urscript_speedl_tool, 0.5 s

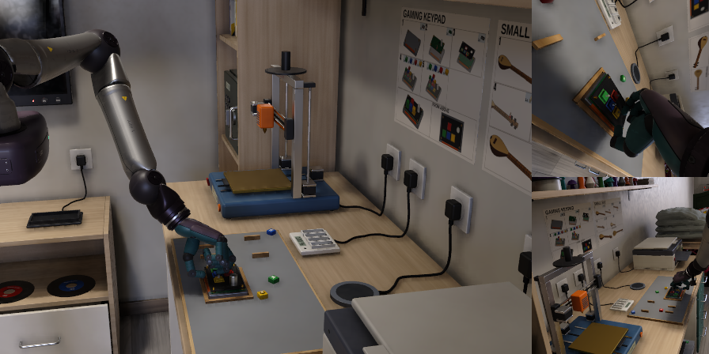R -113 620 1204, 12 89 -44, 98 -2 22, 10, tips 18 29 106, 18 65 105, 6 43 74, -10 40 65, -21 39 59. Base. Camera 1441, 0 31 95, 100 0 0

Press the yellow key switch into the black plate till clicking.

speedl(in_tool([0.018, 0.020, -0.084, -0.18, 0.00, -0.36]), a=5)
rq_move(215)
set_thumb([0.000, -0.002, 0.001])
set_index([0.000, 0.009, 0.003])
set_middle([0.001, -0.001, 0.003])
set_ring([0.000, 0.000, 0.000])
set_little([0.000, 0.000, 0.000])
set_base([0.000, 0.000, 0.000])
